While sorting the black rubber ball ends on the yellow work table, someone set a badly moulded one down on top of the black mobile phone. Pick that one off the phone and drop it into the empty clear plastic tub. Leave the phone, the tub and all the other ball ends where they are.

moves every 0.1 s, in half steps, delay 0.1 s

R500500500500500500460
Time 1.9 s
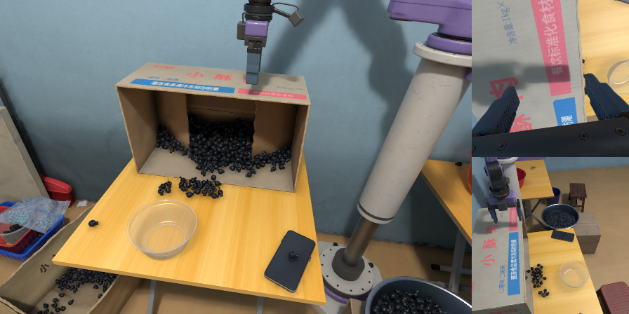C535 R515556420500600500488500401094e554444426

R504500486500500500460
R512500468500502500460
R519500443500504500500
R527502420500504500466
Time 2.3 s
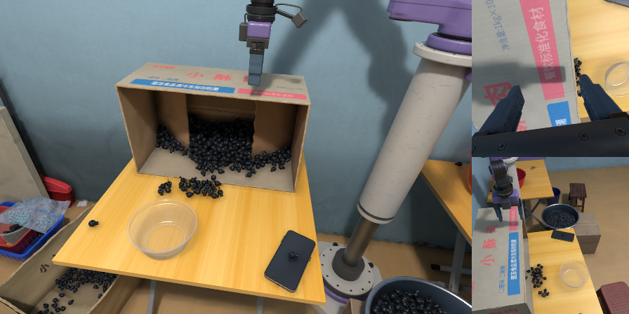C535 R516556415500600500487500401064e554443423

R531504406500504500500
R533506403500506500500
R531510406500506500500
R531514406500506500500
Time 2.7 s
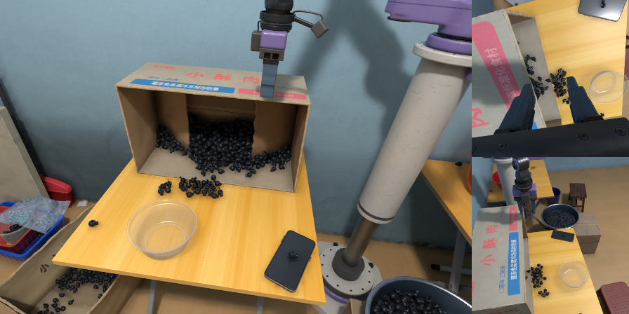C535 R523557394500600500483500402045e555442410

R529522406498506501500
R531530410498504499500
R529538413499504498500
R530546415500506500500
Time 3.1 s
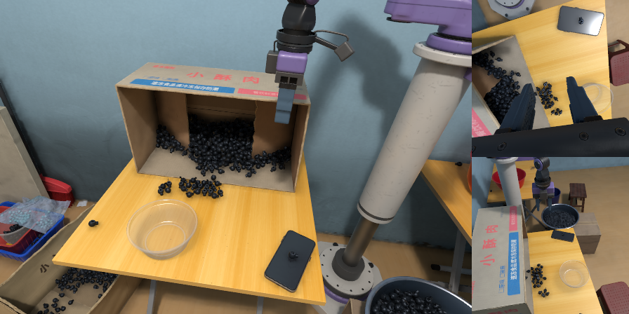C535 R530562373500600500479500402045e556445395

R526556422500506500500
R523566429500506500500e495556433
R520574438498506501500
R518580447498504501500
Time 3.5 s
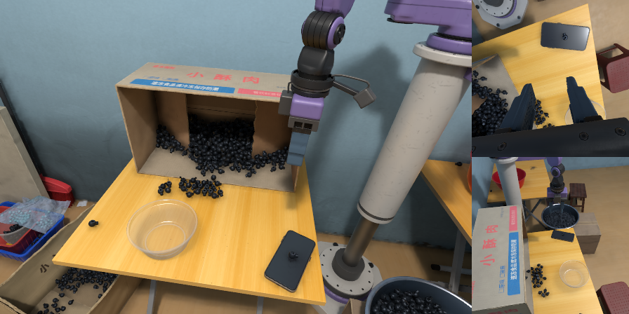C535 R535576356500600501474501403045e554455378

R516586454498504501500
R514590461500506500500
R510594468500506500500
R507596473498506501500
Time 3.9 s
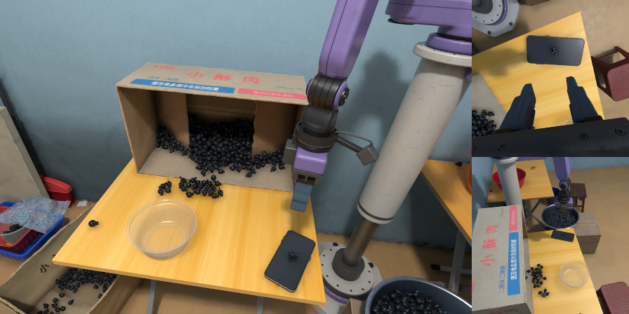C535 R538596346500600501470501405045e552472364

R507592479498506501500
R506586484
R503568489500504500500
R503546495
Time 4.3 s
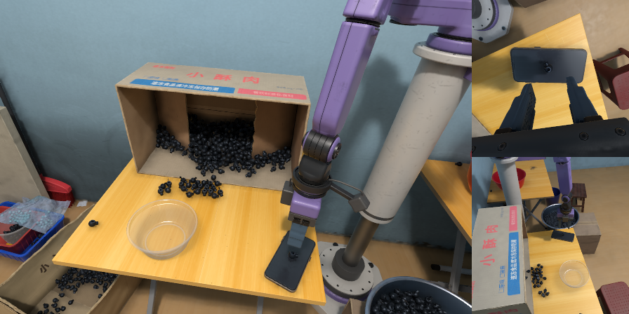C535 R540616342500600500467500406045e551492357

R501524498
R500508500
R500502500
hold
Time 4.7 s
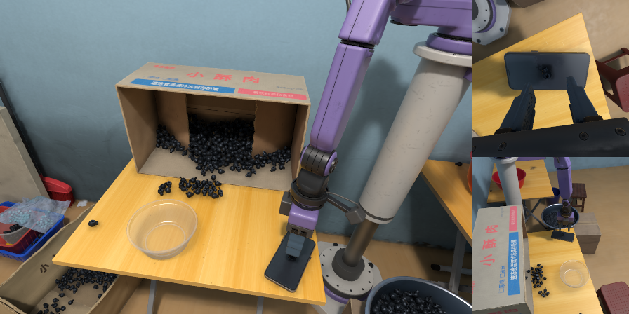C535 R540621341500600500466500406045e551499356

hold
R501508502500496500500
R504522505500490500500
R504534507500486500500
R504542505500484500500
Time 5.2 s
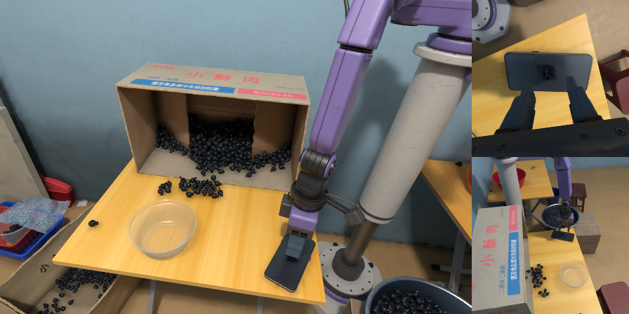C535 R540623342500600500469500405045e551501356

R502542501498482501500
R500536500498484501500
R500526500500490500500
R500516500500494500500
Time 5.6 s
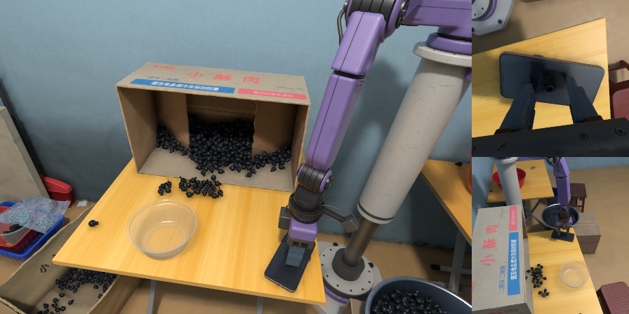C535 R541632343500600500481500402045e551510356

R500508500
hold
hold
R500500500500500500467
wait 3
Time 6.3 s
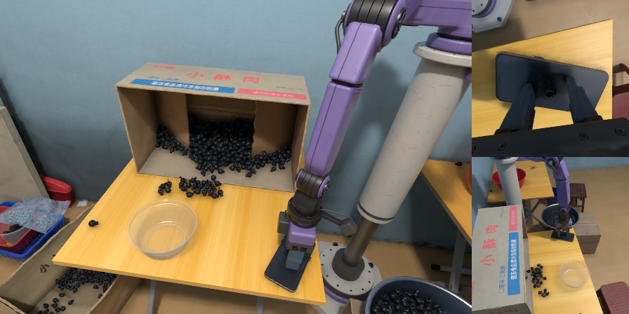C535 R541634343500600500484500401045e551512356

hold
hold
hold
hold
R500500500500500500495
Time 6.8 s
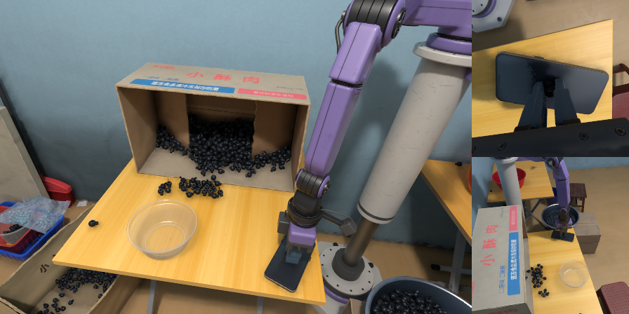C535 R541634343500600500484500401016e551512356

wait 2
R498482501501498502500e503484503
R490462501500494506500
R470442504499490511500
R448430509499488513500
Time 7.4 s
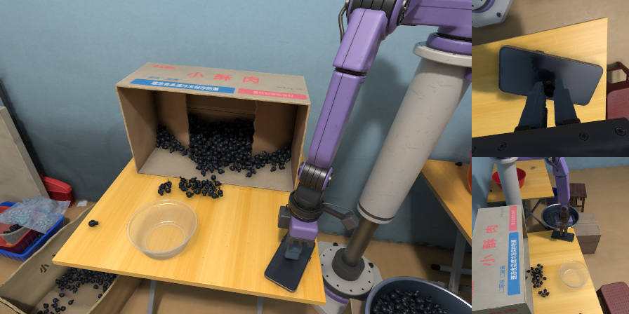C535 R539629343497600499487499401016e552508357

R425434513498488513500
R409446516498486515500
R399460516498486515500
R395472518498486515500
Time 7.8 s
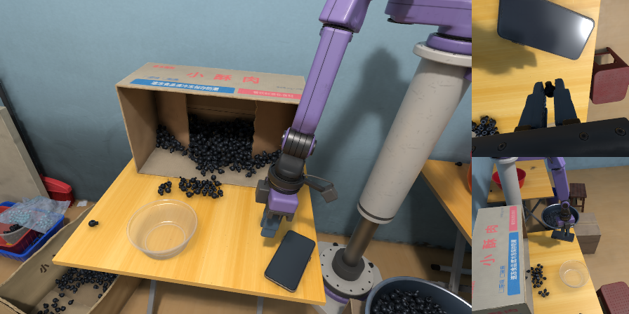C535 R521615346486599497498497400016e547497365

R393484518499486517500
R390492517499486517500
R390500517498486515500
R392508516498486515500
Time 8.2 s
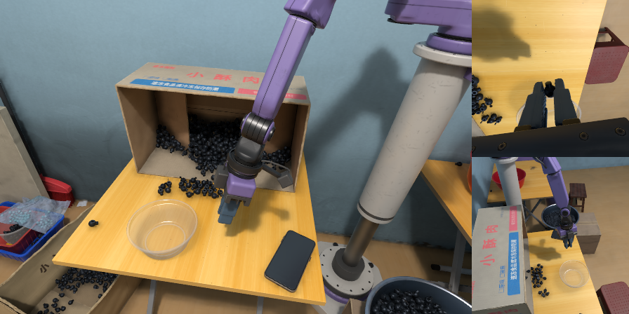C535 R497612351475597494509496401016e539498374

R394522516499486517500
R398532515499486517500
R416544512498486515500
R438552509498488513500
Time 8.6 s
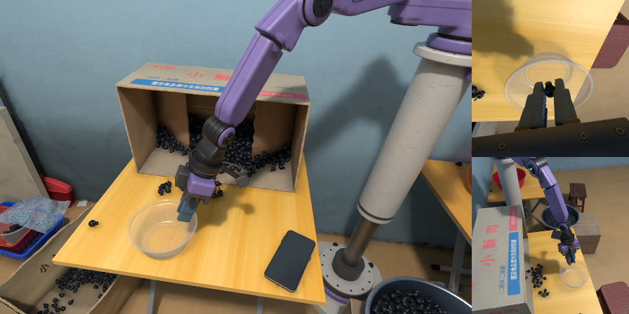C535 R475617354465593490520497402016e532509379

R466546504498492509500
R487534499497494505500
R498520499
R500506500501500502500
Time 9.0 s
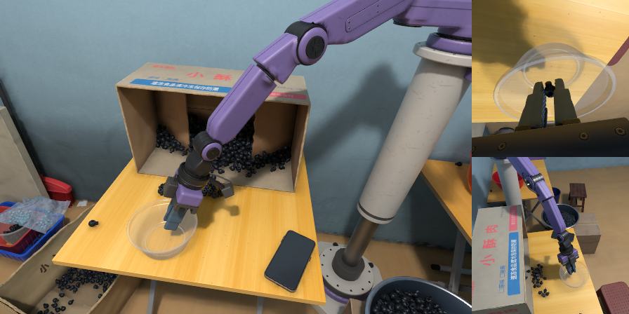C535 R468626356461591486527497404016e534526383

hold
hold
R500502500500500500529
hold
